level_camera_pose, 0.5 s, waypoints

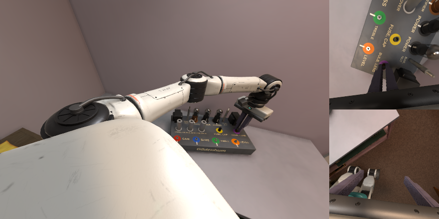R 352 243 -192, 0 100 0, 47 0 -88, 128. L 394 451 383, 1 100 1, -45 0 89, 9. Base. Head 62 40. Camera 1335, 0 64 77, 100 0 0
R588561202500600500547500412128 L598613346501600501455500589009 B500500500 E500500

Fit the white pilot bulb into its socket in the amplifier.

L598615346500600500455500589000
